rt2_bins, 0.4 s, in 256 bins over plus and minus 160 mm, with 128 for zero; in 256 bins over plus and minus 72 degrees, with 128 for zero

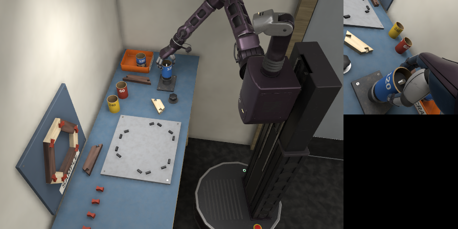R 405 -402 123, 0 0 -100, 97 26 0, 45, tips 13 10 104, 20 67 105, 5 68 105, -9 36 47, -19 35 42. Base. Camera 434 793 1165, -3 -64 -77, -100 5 0

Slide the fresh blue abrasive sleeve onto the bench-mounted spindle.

0 128 128 118 128 128 128 160 128 128 128 128 128 128 128 128 128 128 128 128 128 128 128 128 128 128
